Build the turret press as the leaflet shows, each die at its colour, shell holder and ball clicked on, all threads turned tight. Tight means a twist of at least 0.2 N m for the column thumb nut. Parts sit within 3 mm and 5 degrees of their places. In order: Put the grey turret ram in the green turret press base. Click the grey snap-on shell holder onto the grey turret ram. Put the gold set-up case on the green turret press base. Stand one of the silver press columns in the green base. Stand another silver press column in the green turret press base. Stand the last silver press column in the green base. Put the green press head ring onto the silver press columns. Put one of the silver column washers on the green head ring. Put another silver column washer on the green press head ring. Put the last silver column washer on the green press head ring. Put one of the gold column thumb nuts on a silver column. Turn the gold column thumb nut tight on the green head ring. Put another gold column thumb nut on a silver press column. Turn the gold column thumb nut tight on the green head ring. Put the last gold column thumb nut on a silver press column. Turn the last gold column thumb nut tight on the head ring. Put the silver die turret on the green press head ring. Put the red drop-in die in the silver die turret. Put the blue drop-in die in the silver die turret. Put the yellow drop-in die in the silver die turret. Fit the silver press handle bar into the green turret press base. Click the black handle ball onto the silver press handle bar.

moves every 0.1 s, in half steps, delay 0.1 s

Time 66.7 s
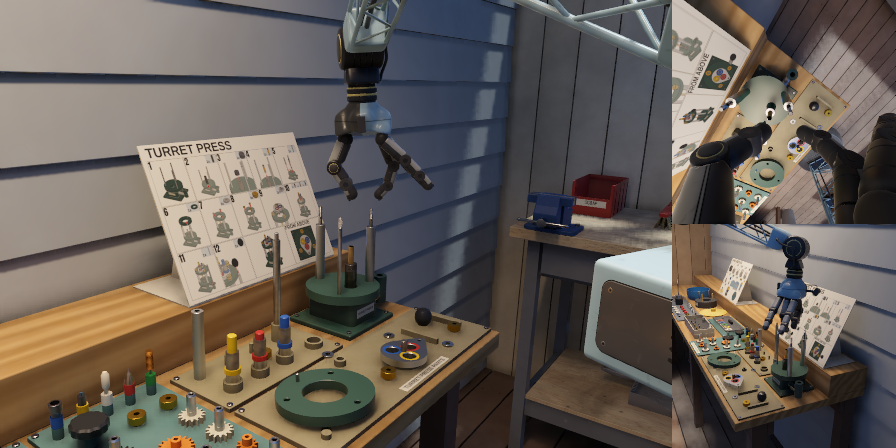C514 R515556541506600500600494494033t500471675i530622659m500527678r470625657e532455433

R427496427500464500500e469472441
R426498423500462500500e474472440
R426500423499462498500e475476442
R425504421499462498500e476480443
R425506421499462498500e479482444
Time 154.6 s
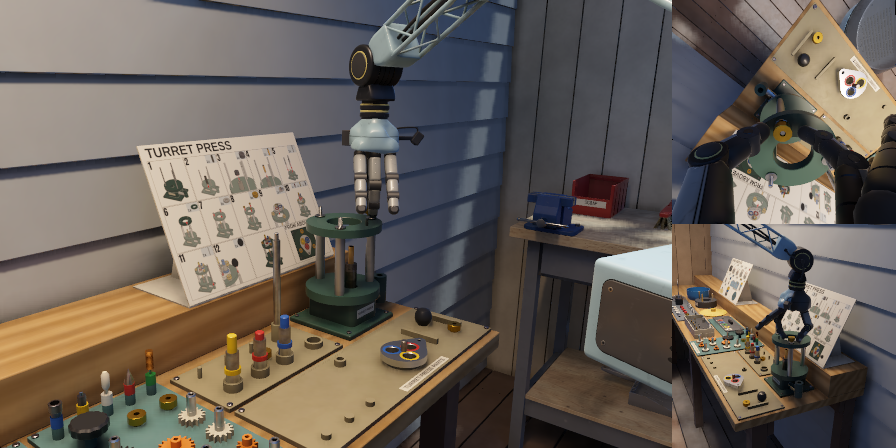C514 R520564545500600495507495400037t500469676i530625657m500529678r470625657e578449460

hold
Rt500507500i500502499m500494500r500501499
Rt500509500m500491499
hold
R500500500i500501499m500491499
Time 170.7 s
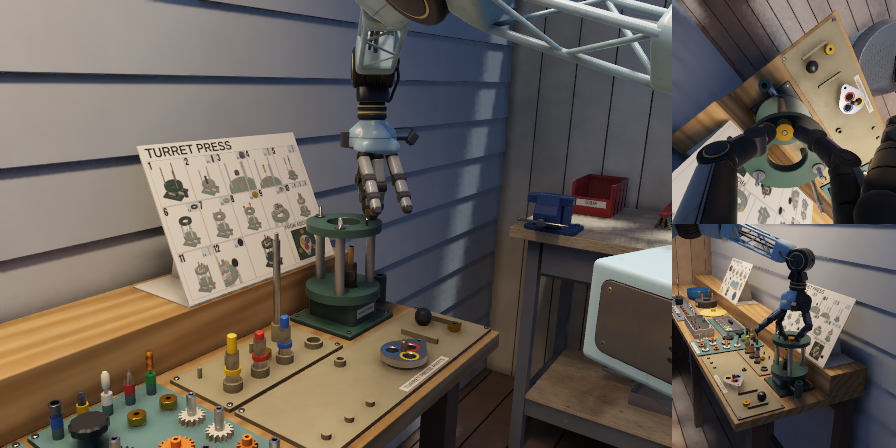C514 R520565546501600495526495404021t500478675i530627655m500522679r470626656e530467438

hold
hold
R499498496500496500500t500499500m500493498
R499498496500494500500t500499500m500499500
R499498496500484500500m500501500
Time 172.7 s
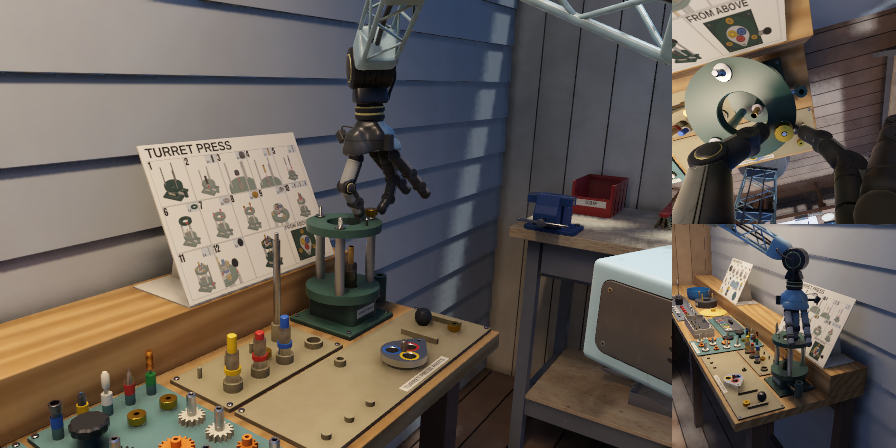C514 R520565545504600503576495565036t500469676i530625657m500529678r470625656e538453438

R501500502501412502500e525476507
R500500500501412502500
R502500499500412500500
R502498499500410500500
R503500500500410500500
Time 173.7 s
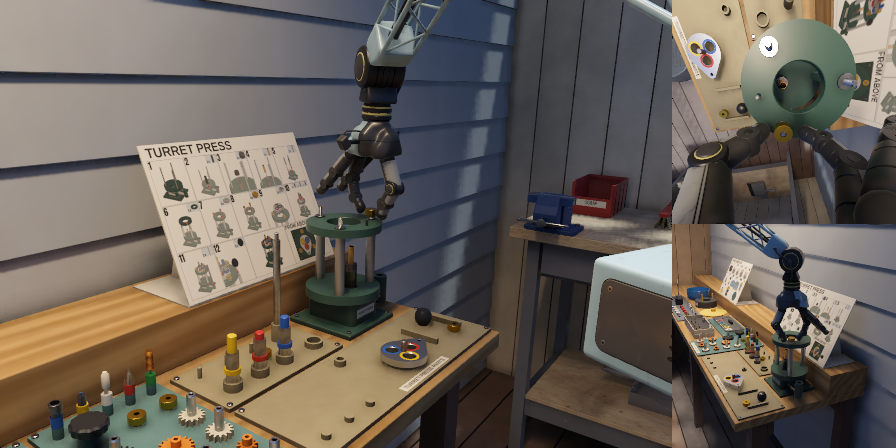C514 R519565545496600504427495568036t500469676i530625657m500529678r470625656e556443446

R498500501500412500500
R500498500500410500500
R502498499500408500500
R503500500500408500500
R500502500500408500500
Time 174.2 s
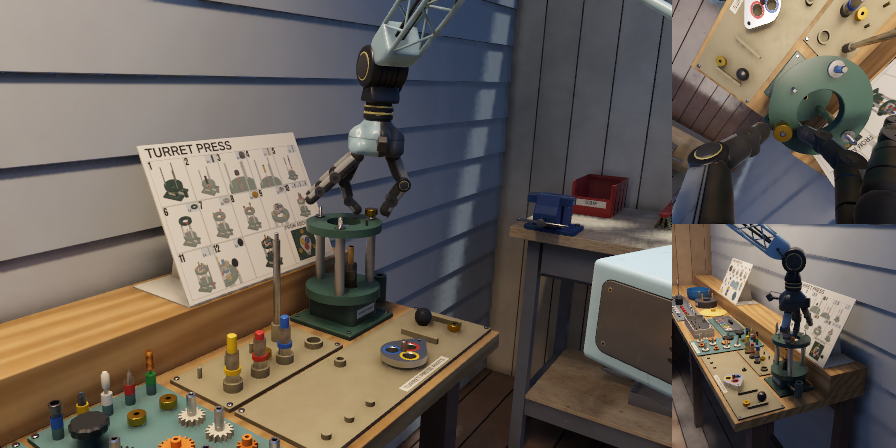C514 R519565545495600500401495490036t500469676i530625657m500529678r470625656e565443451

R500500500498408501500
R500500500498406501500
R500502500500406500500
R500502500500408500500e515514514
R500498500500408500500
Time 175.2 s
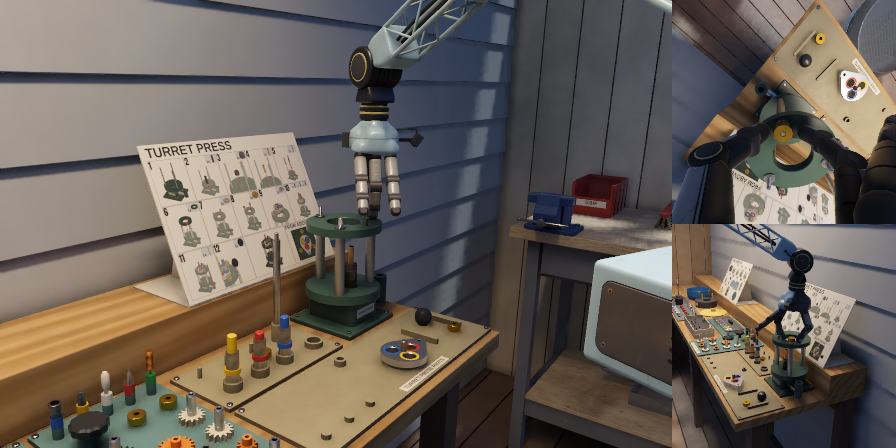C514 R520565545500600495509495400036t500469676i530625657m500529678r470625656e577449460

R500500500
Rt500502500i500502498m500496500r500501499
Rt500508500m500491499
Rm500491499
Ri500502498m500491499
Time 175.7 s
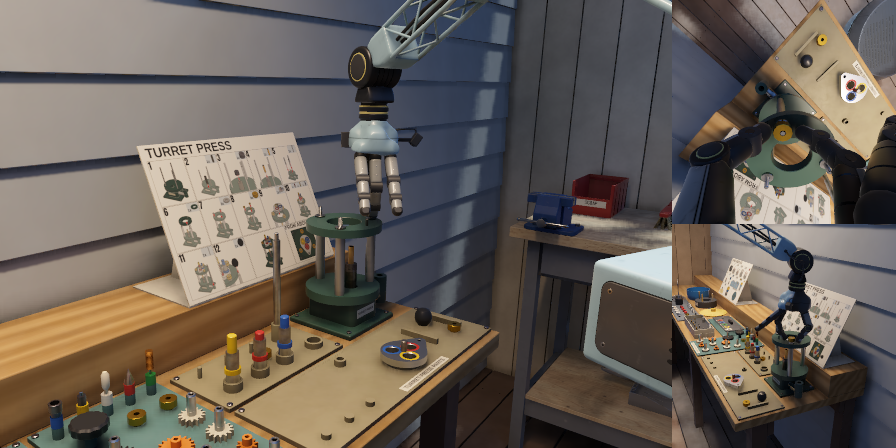C514 R519565545500600495510495401028t500472676i530626656m500523678r470626656e577449460

Rt500506500m500491498
Rt500508500m500490498
Rt500510499
Rt500513498
Rt500514496
Rt500515495
Rt500515493
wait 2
R501502494500522500500
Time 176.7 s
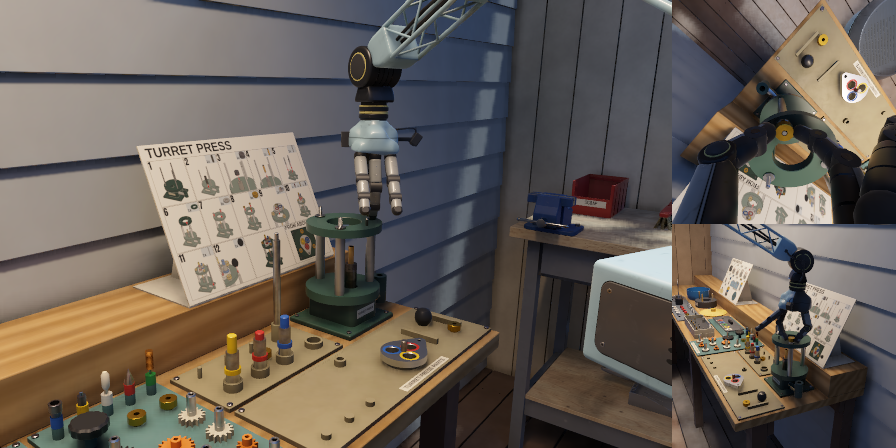C514 R519565546500600495509495401021t500477676i530626656m500522679r470626656e577449460

R502500496500546500500
R501500494500570500500
R499500496500586500500
R499500496500594500500
R499500496500594500500
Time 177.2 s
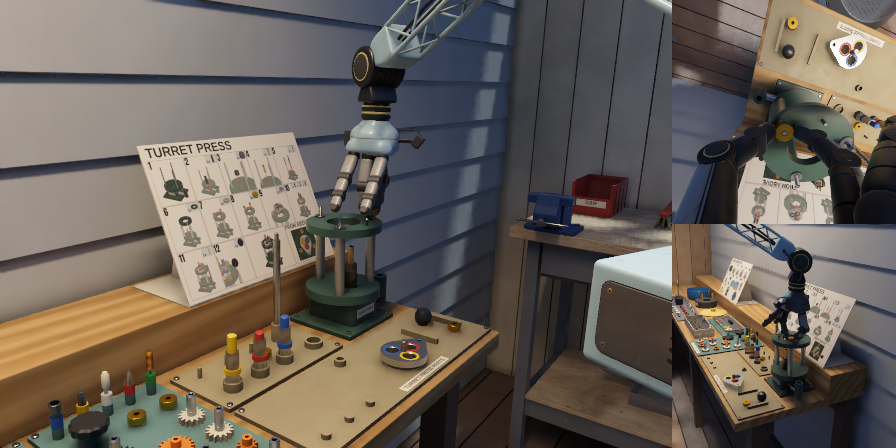C514 R520565546497600496455495411021t500478676i530626656m500522679r470626656e575448458

R499500496500594500500
R499500496500594500500e469486478
R496500495500594500500
R496500495500594500500
R496500495500594500500
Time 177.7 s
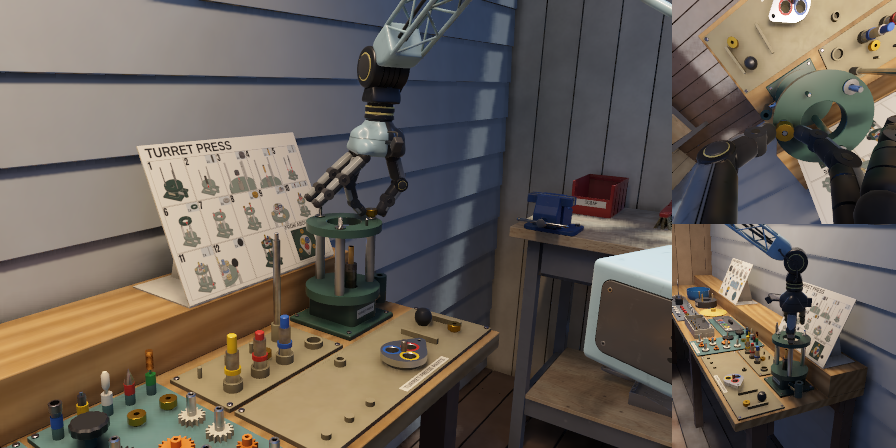C514 R520565546495600499403495478021t500478676i530626656m500522679r470626656e568444453

R495500496500594500500
R496500498500592500500
R496498498500592500500e456500473
R494498499500592500500
R494500499500590497500
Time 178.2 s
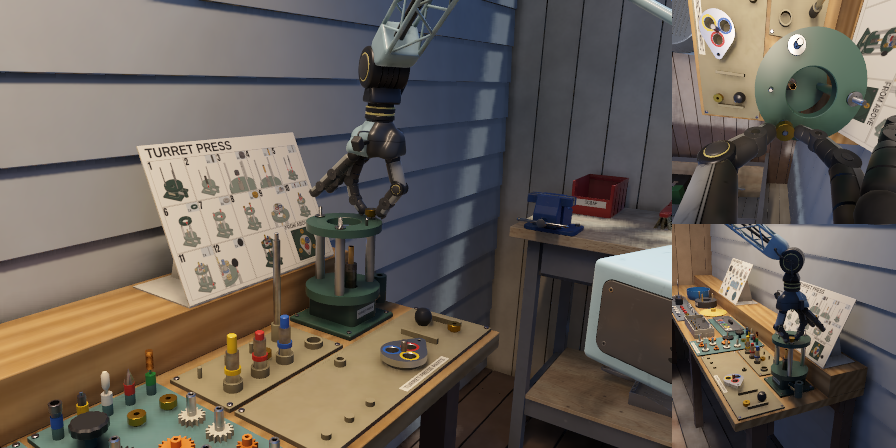C514 R520565545495600503420494560021t500478676i530626656m500523679r470626656e559443447

R496498501500590497500
R496498501500590500500
R496498501500590500500
R497498502500590500500
R497498502502592499500
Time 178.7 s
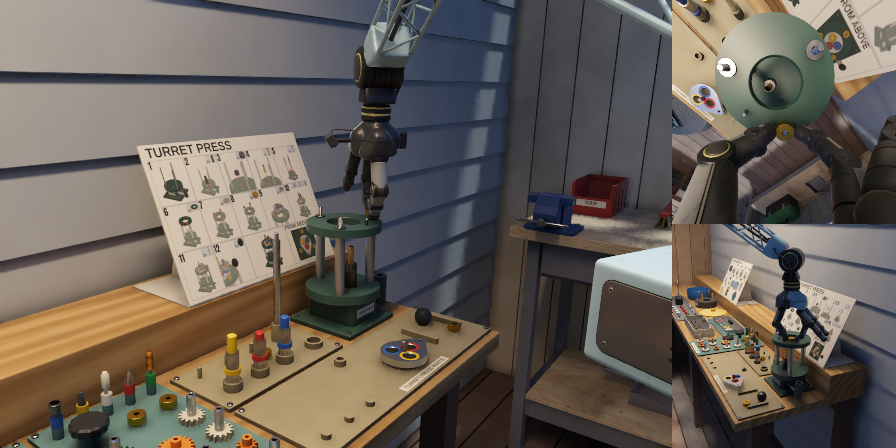C514 R520566545499600504491495599021t500478676i530626656m500523679r470626656e549446442

R497498502502592499500
R497498502500590500500e462528485
R497498502500588500500
R500498503500586500500
R500498503500586500500
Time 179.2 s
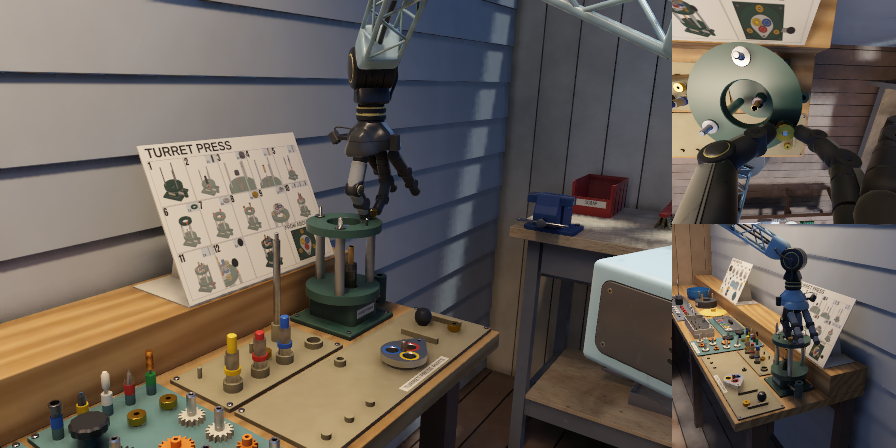C514 R519566545503600504567495574021t500478676i530626656m500523679r470626656e539452438

R500498503500588500500
R501498502500588500500
R501498502500586500500
R501498502500586500500e480530500
R503498500500588500500
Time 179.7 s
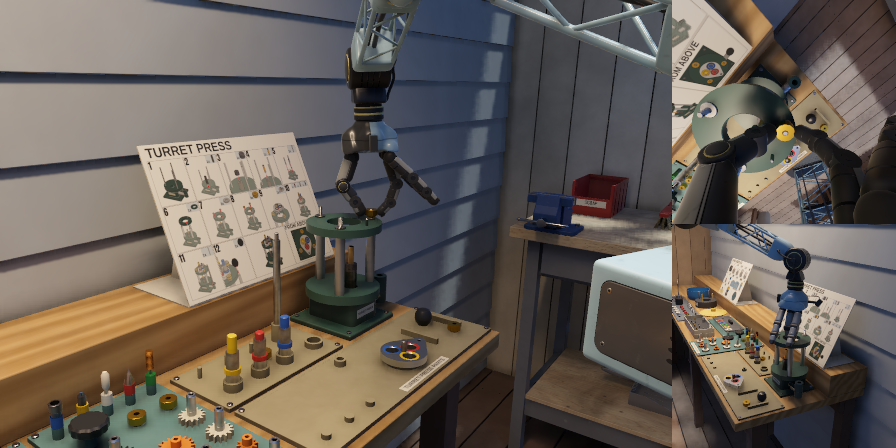C514 R519566545505600500600495502021t500478676i530626656m500523679r470626656e534458438

R502498499500588500500
R503498500500586500500
R503498498498588501500
R503498498498590501500e490520500
R503498498500586500500
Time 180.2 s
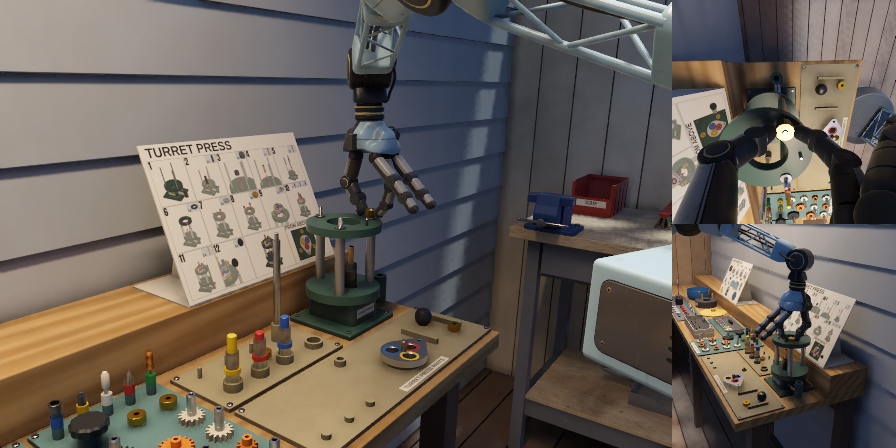C514 R519566545503600496569495428021t500478676i530626656m500522679r470626656e531464438

R502498496500574500500
R502498496500556500500
R502498496500530500500
hold
hold
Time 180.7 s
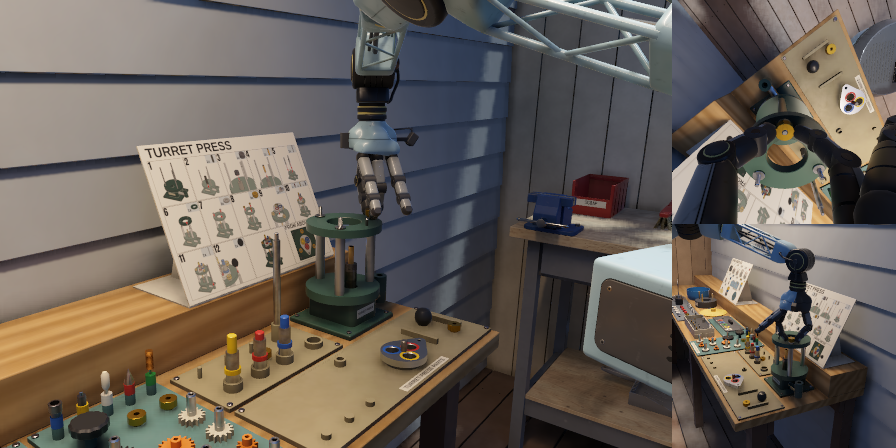C514 R519566546501600495526495403021t500478676i530626656m500522679r470626656e529468438

Rt500499500m500490497
R502498496500496500500i500501499m500496499
R502498496500484500500t500501500i500501500m500501500
R500498497500470500500t500502499
R500498500500448500500t500502499m500502500
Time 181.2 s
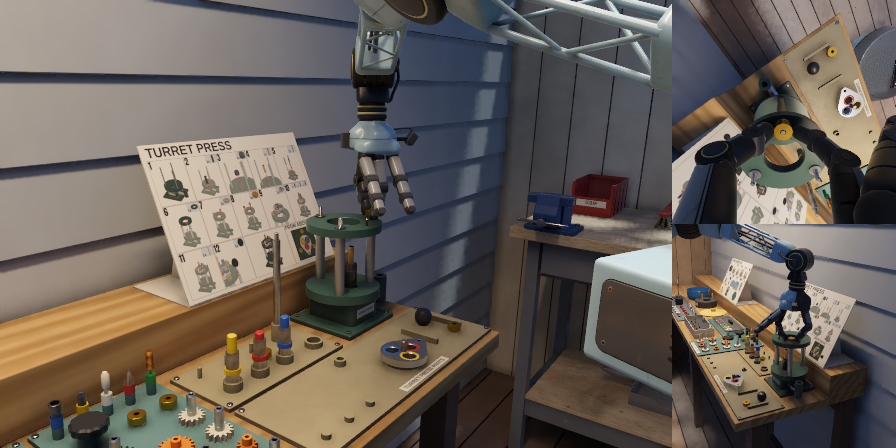C514 R520566545501600495534495406024t500475676i530626656m500522679r470626656e529467437

R499498498500428500500t500501499m500502500e504492502
R499500498500416500500t500500499m500503500
R499502498500412500500t500495500i500499501m500506500
R502498499500412500500t500493500r500499501
R502498499500414500500t500494500m500503499
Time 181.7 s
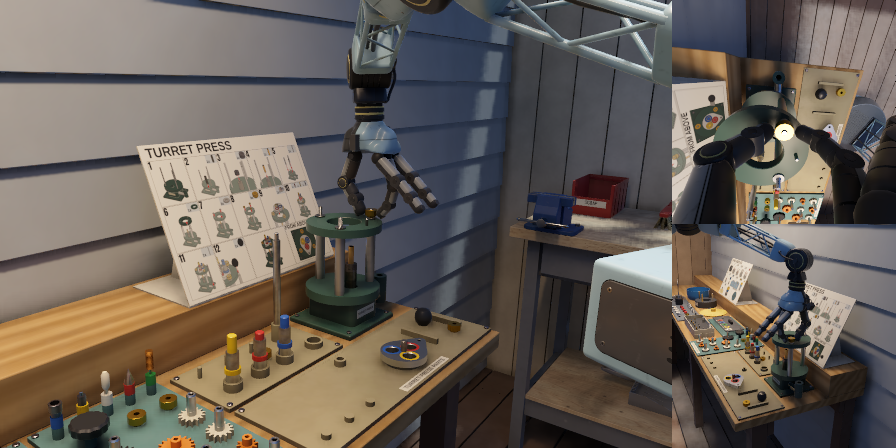C514 R519566545504600497587495451030t500473676i530626655m500527679r470626656e531464438

R500500500500414500500t500497500i500499501e509482499
R500500500500414500500i500499501
R500498500500416500500
R503498500500416500500
R500498500500414500500
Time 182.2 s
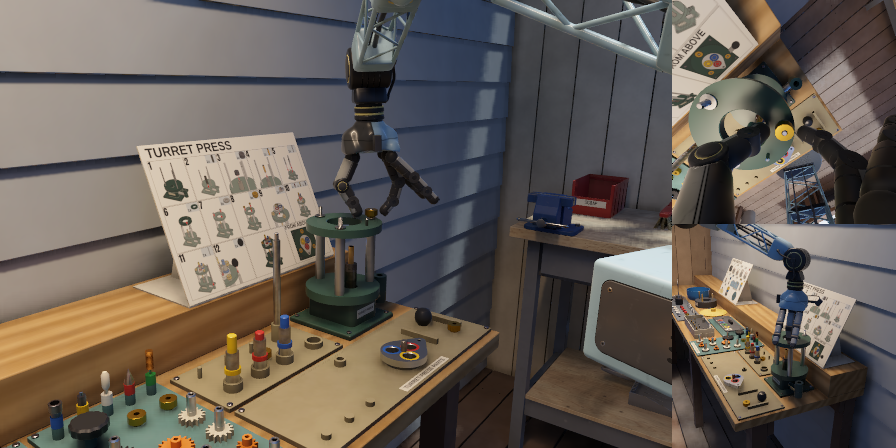C514 R520566545505600501596495528036t500469676i530625657m500528678r470625656e534458438

R500500500500414500500
R502500499500414500500e520476503
R502500499500412500500
R500500500500412500500
R501498502500412500500
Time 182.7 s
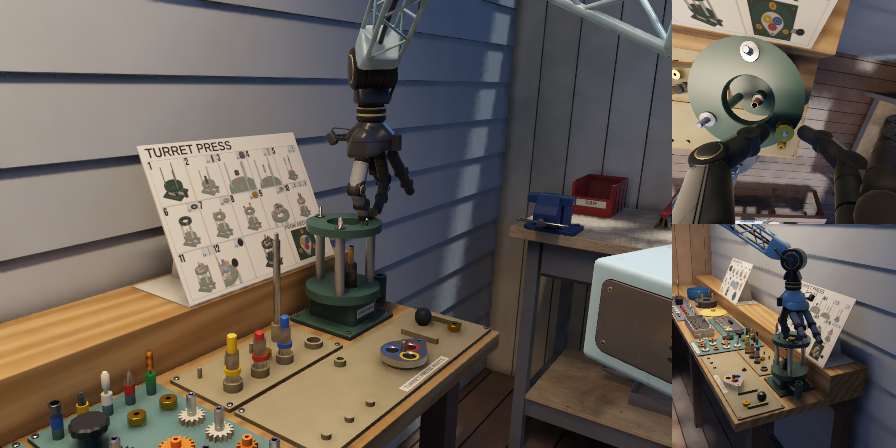C514 R519566545503600504544495590036t500469676i530625657m500529678r470625656e540451439

R502500499500410500500
R500498500500410500500
R500498500498412501500e533486515
R500500500498412501500
R503500500500412500500
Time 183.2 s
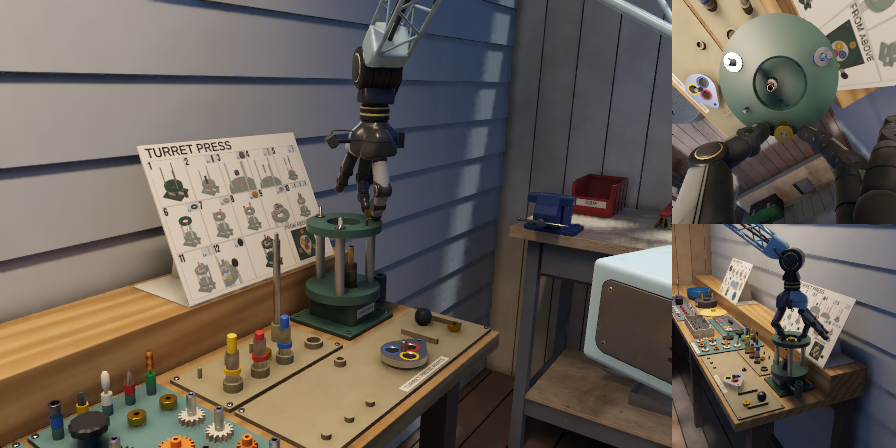C514 R519566545498600505463495593036t500469676i530625657m500529678r470625656e549445443

R503498500500412500500
R502500499498410501500
R500502500498410501500
R500500500500412500500
R500498500500410500500
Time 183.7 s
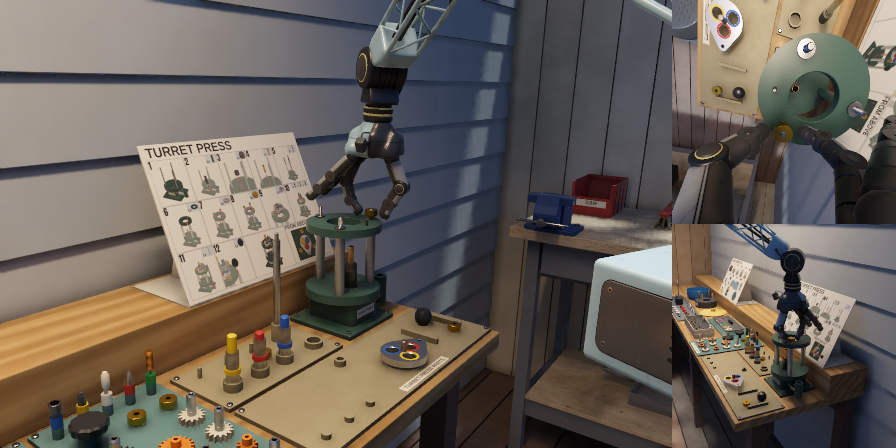C514 R520566545495600502406495534036t500469676i530625657m500529678r470625656e560443448

R500498500498408501500e530506520
R501500502498408501500
R500502500500408500500
R502500499500408500500
R500500500498406501500
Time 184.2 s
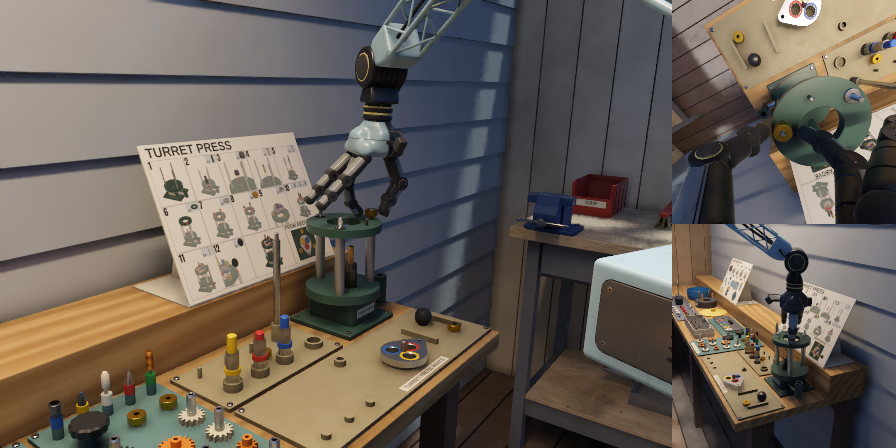C514 R519565545496600498413495450036t500469676i530625657m500529678r470625656e568445453

R500502500498406501500
R501502502500408500500
R500500500500408500500
R499498498500416500500
R500500500500432500500
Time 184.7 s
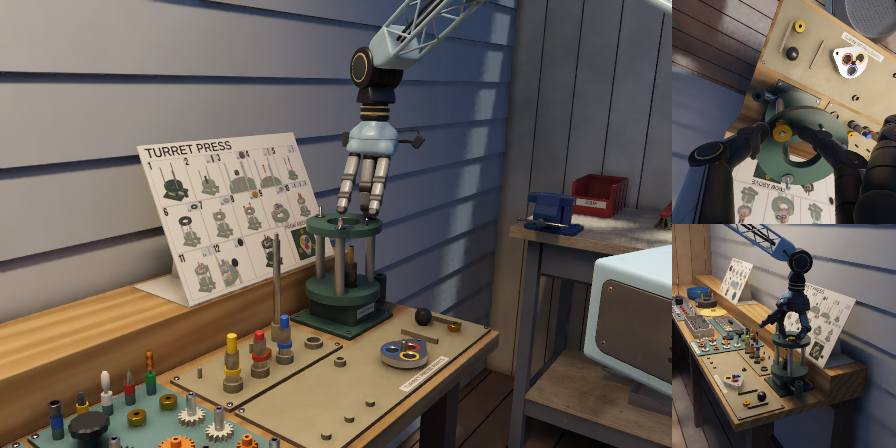C514 R520566545499600495483495402036t500469676i530625657m500529678r470625656e575448459

R500500500500456500500
R500500500500482500500
hold
hold
Rt500508500i500502498m500494501r500501499
Rm500491499
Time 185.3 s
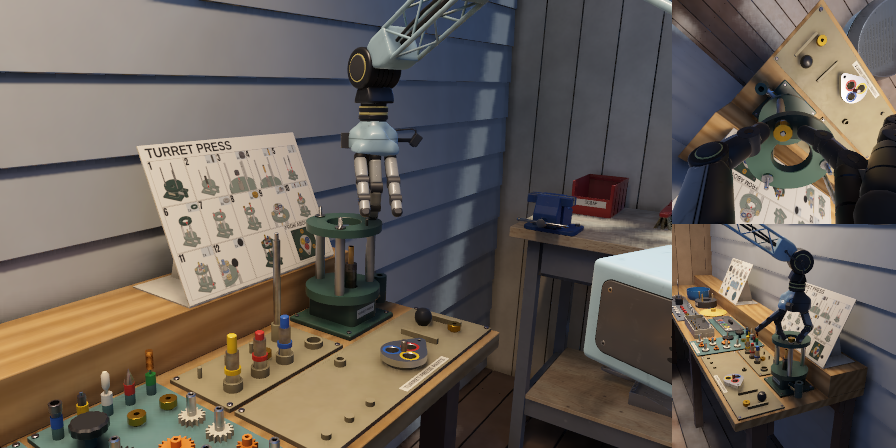C514 R520566545500600495509495401036t500469676i530625657m500528678r470625656e577449460

Ri500502498m500490499
Rt500505500i500502498m500489498
Rt500506500m500490498
Rt500509499m500490497
Rt500511498m500490497
Rt500513496
Rt500514495
Rt500514494
Rt500514493
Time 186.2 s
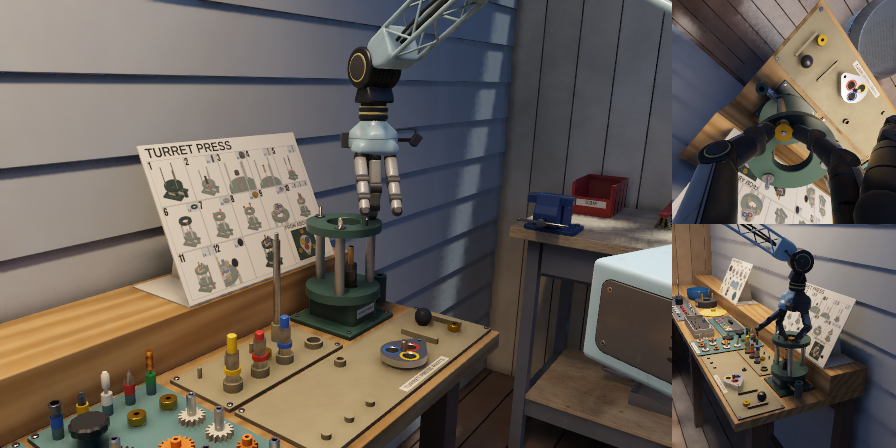C514 R519565546500600495509495401021t500477677i530626656m500521679r470626656e577449460

hold
R500500497498502501500
R500500497500522500500e492494493
R500500497500546500500
R500498497500568500500
R500498497500586500500
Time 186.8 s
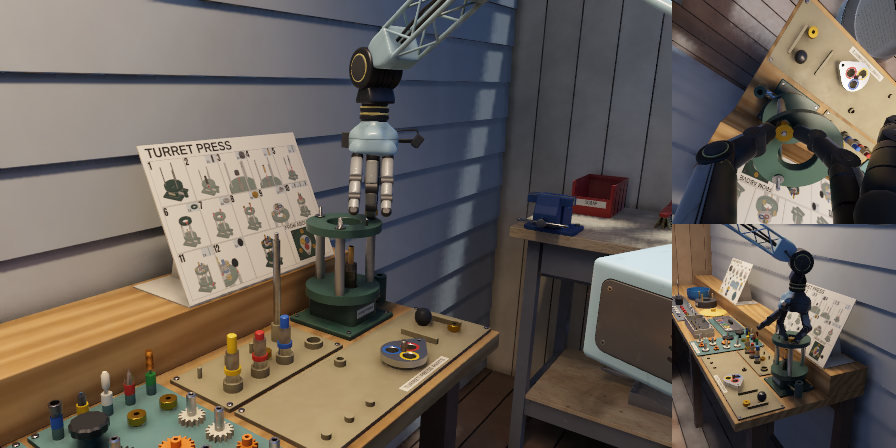C514 R520566546499600495486495401021t500477675i530626656m500521679r470626656e576449460

R499498496500594500500
R499498496502596499500
R499498496502596499500e470484475
R499498496500596500500
R498498497500594500500
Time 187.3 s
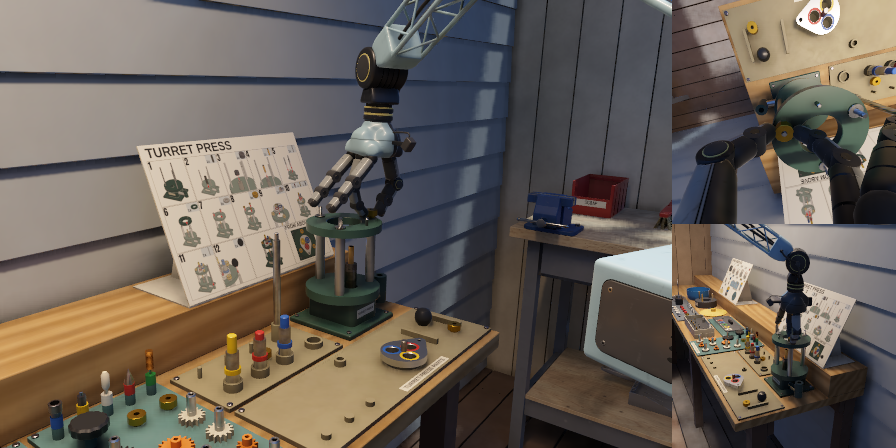C514 R520566546495600498416495447021t500477675i530626656m500521679r470626656e571446455

R498498497500592500500
R498498497502592499500
R498498497502592499500e458494473
R498498497500590500500
R496498498500590500500
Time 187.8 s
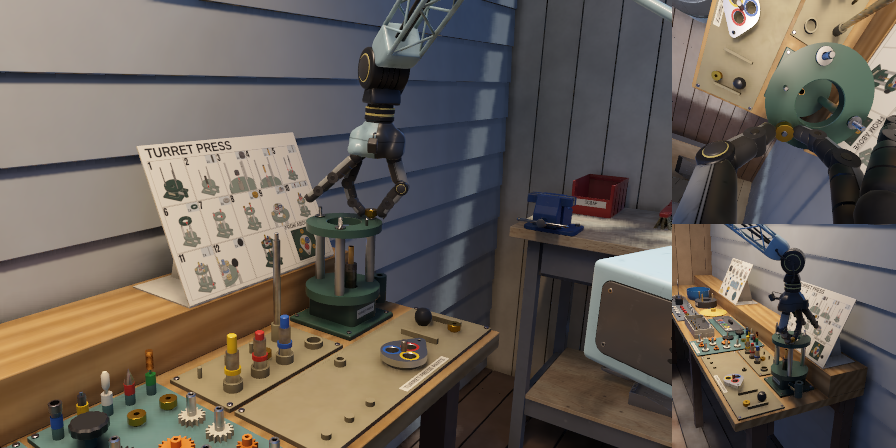C514 R520566545495600502404494529021t500477675i530626656m500521679r470626656e563443450

R497498500499592498500
R497498500499592498500
R497498500502590499500
R497498500502590499500
R497498500500592500500e453518480
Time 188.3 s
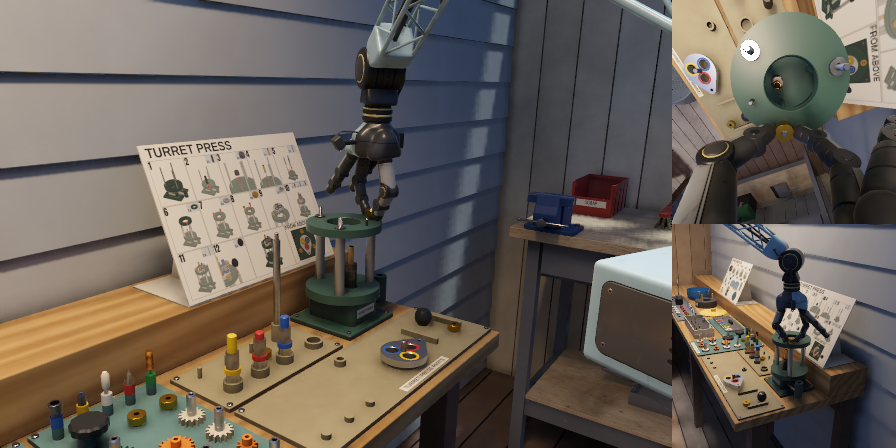C514 R520566545498600505458495591021t500477675i530626656m500522679r470626656e553444444

R497498500500592500500
R497498500500590500500
R498498501499588498500
R498498501499588498500
R498498501500588500500
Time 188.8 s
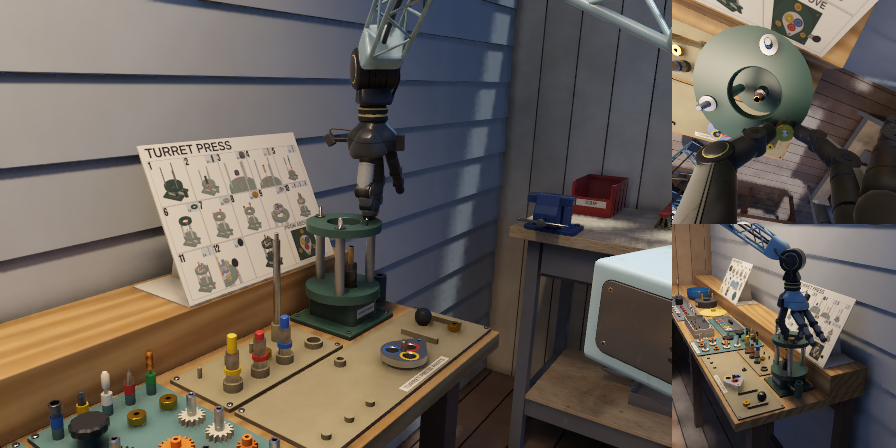C514 R520566545502600504540495592021t500478675i530626656m500522679r470626656e543449440

R498498501500586500500
R500498500500586500500
R500498500500586500500e474528492
R500498500500586500500
R501498502500578500500
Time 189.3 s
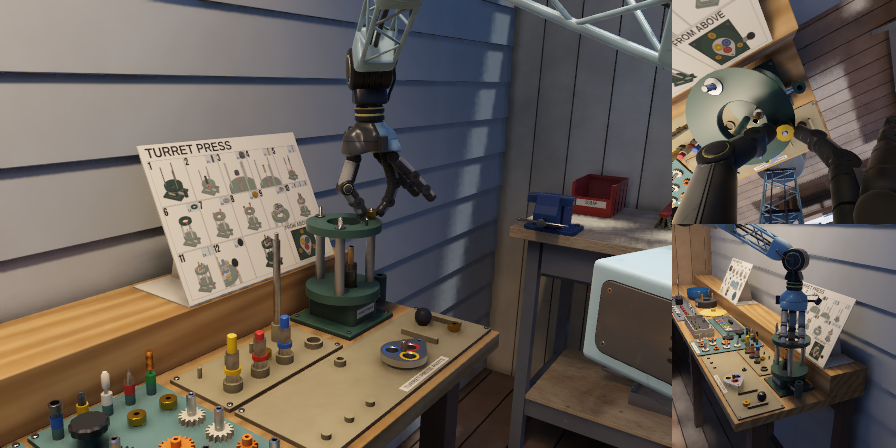C514 R519566545504600502594495534021t500478675i530626656m500522679r470626656e536456438

R501498502500568500500
R502498499500546500500
R502498499
hold
R502498499498500501500
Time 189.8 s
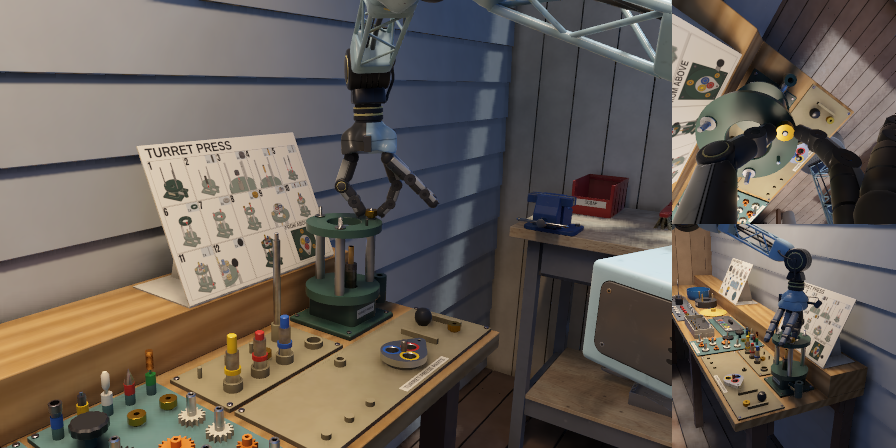C514 R519566545505600500600495492021t500478675i530626656m500522679r470626656e533460437

hold
Rt500498501i500499501m500494498r500499501
Rt500506498i500497503m500484494r500495504
R502496499t500515494i500494505m500472488r500493506
Rt500523490i500491508m500465483r500493506
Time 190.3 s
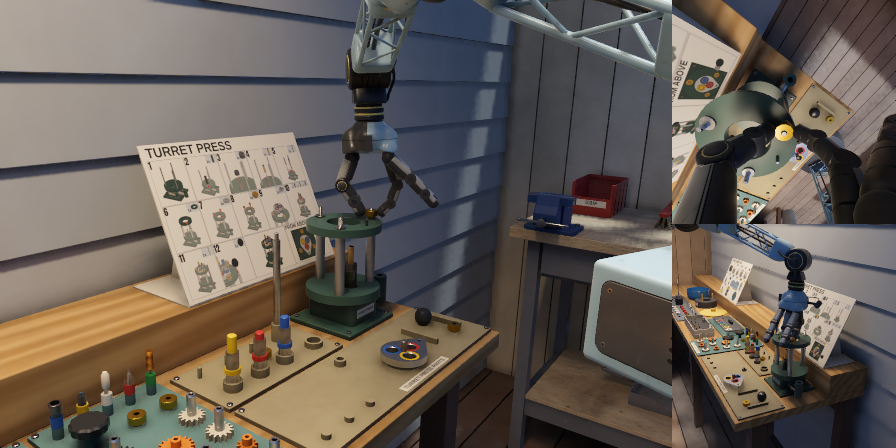C514 R520566545505600499600495492021t500476676i530624658m500521678r470623658e533461438

Ri500492507r500492506
Ri500492506r500492506
Ri500492506r500492506
Ri500494504r500492505
Ri500498501r500492505
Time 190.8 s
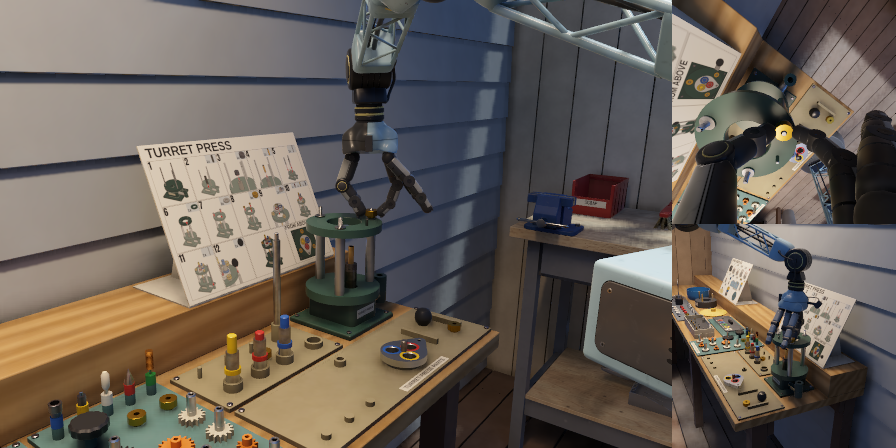C514 R520566545505600499600495492020t500477675i530609670m500520678r470612667e533460438

R499498498r500492505
Rr500492505
Rr500492505
Rr500493504
hold
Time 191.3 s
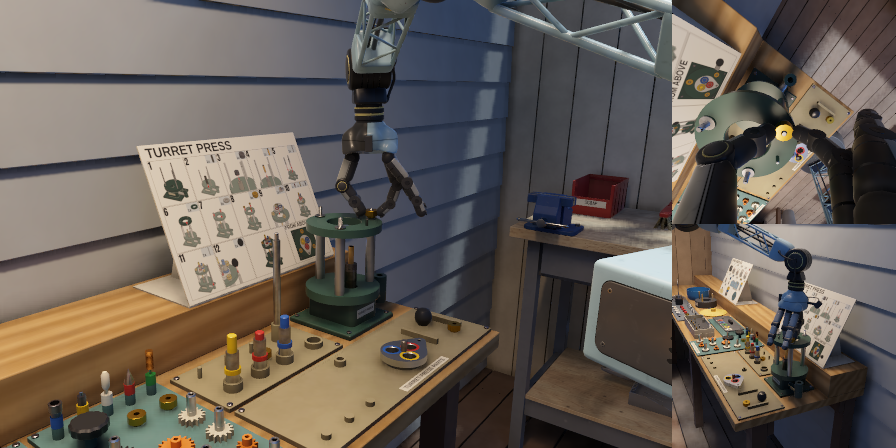C514 R520566545505600499600495492020t500477675i530603673m500520678r470600674e533460438

hold
R500498500501522502500
R500498500501546502500
R499498498500564500500
R499498498500574500500e487520499
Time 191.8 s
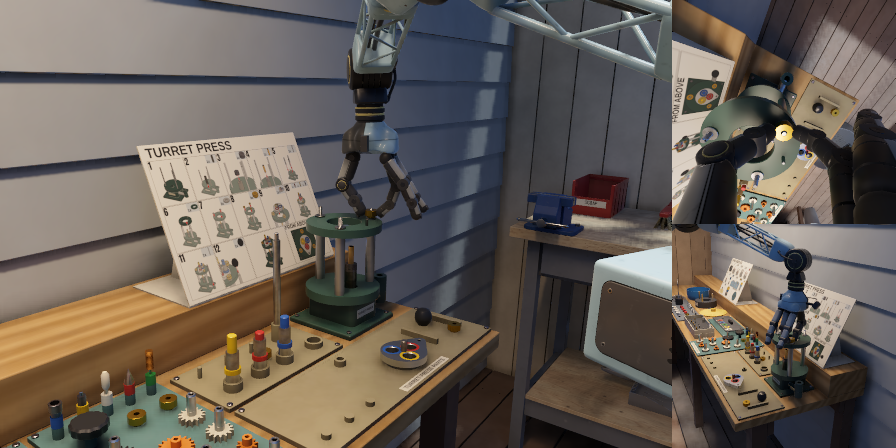C514 R520566545504600498595496470020t500477675i530603673m500520678r470597676e533461438

R499498498500576500500
R499498498500576500500
R500498500500570503500
R501498502500560503500
R504496502500536500500
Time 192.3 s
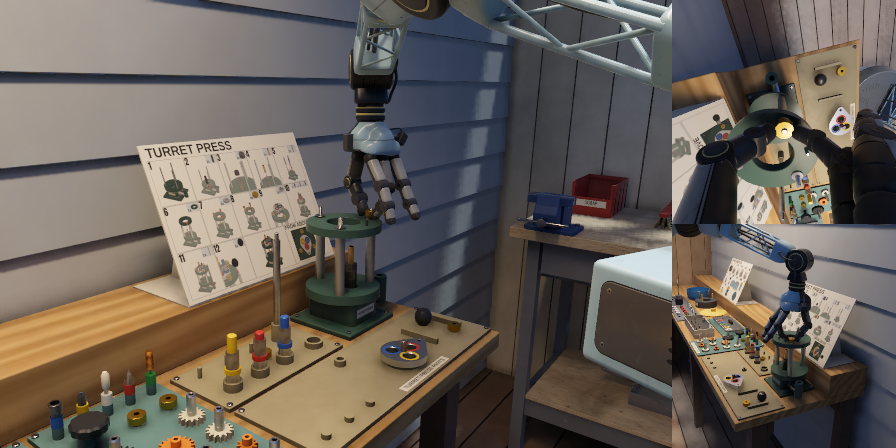C514 R519566545502600496560496420019t500478675i530603673m500520678r470597676e530465437

hold
hold
hold
Rt500512496i500503499m500482494
R506496501502496499500t500500501i500501500m500499500
R506496501502486499500t500499500m500501500e494502495
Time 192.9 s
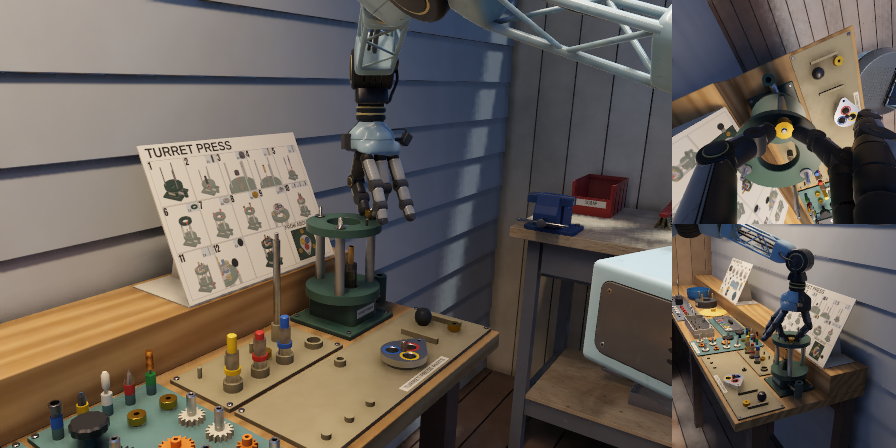C514 R519566545501600495547495412019t500478675i530603673m500520678r470597676e530466438

R506498501502472499500
R503500500502448499500t500500499m500500499
R503498500500428500500t500500499i500502499m500501499r500502499
R502498499500418500500t500496499i500505497m500505499r500505497
R500500500500416500500t500493500i500509494m500507500r500515491
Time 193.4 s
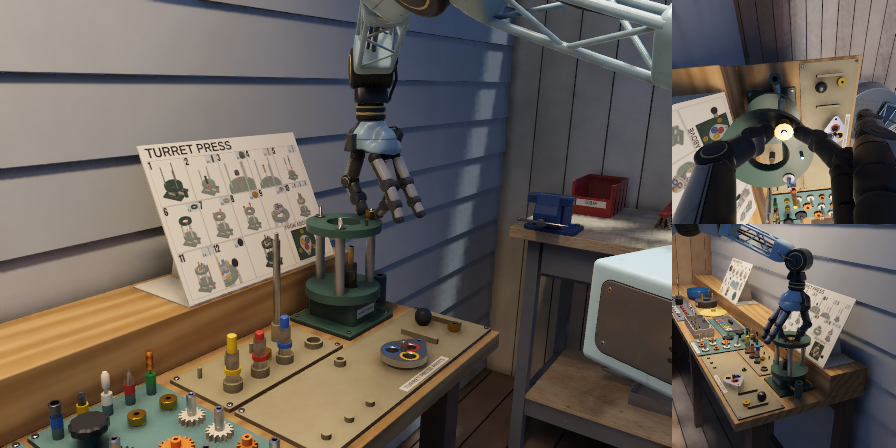C514 R520566545503600497576496435025t500475676i530603674m500523678r470597676e530464437

R499500498502422499500t500492500i500515489m500505500r500516490
R500500500502432499500t500496500i500511492r500516489e505486496
R500498500500454500500t500499500i500507494r500514490
Ri500510491r500511492
R500500500500496500500i500509492
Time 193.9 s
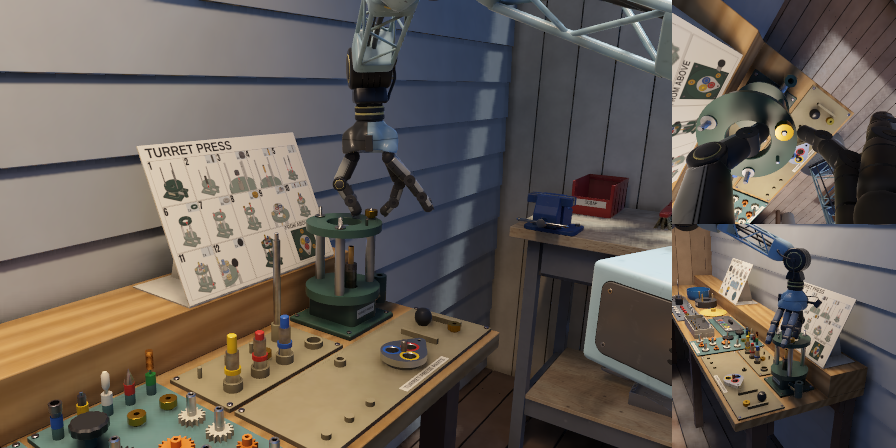C514 R520566545504600500600496495037t500468675i530615665m500528678r470618663e533460437

R500500500i500511490
Rt500499500i500507494r500502498
Rt500503500i500506495m500497500
Rt500504500m500495500r500501499
hold
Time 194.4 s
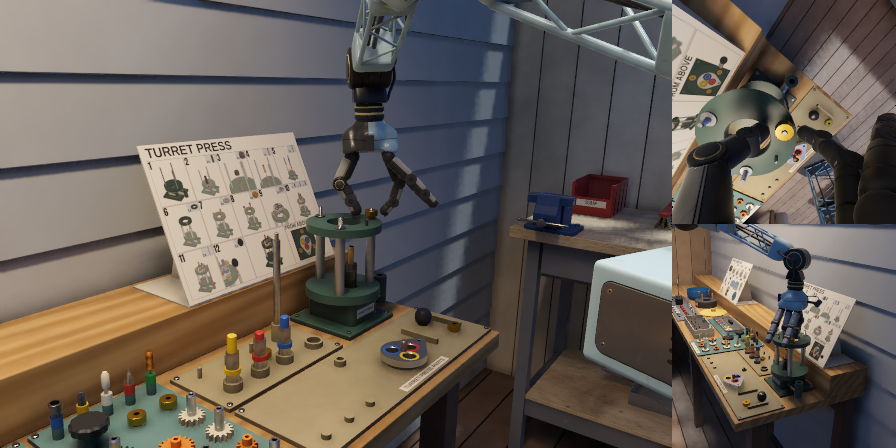C514 R520566545504600500600496497036t500468675i530621660m500528678r470624657e533460437

Rt500504500m500495500
Rt500504500m500495500
hold
Rt500504501m500501500
Rt500504501
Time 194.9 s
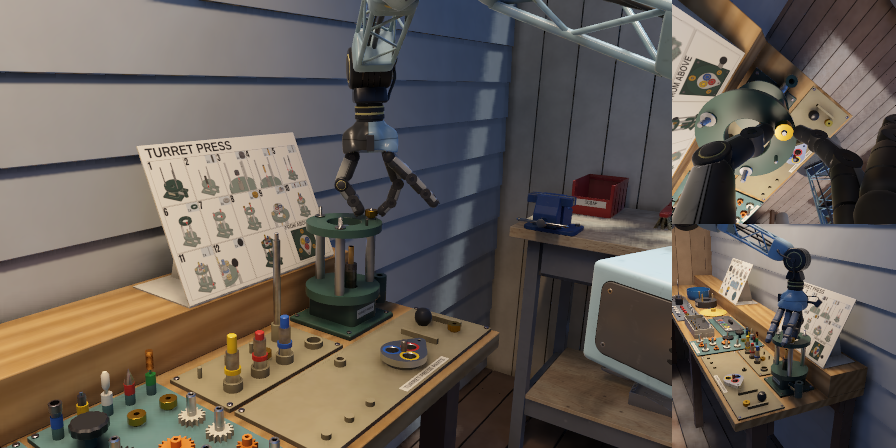C514 R520566545504600500600496497024t500475675i530624657m500522678r470625657e533460437

Rt500501501
Rt500507497i500498501m500485495r500497503
Rt500515494i500495504m500472489r500493506
Rt500521490i500491507m500464483r500493506
Ri500492506m500467484r500492506
R500498500t500521491i500495504m500466484r500492506
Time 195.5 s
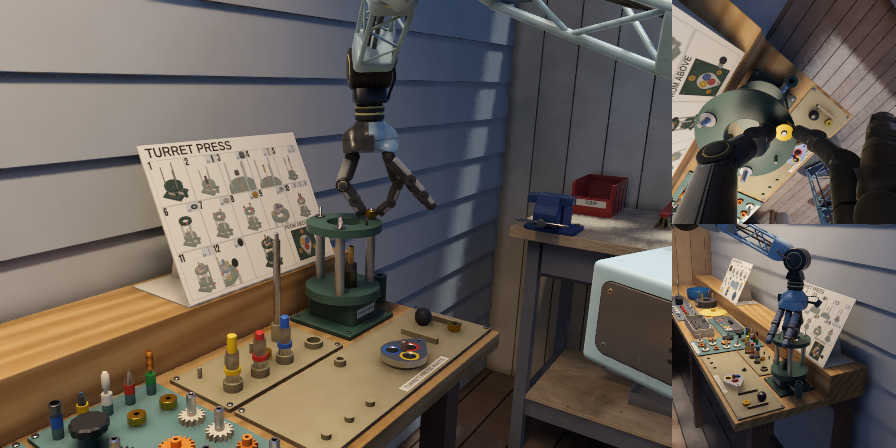C514 R520566545504600500600496497019t500478675i530614666m500521677r470619662e533460437

Ri500498501r500492506
Rr500492505
Ri500499500r500492505
Ri500495503r500492505
Ri500493504r500492505
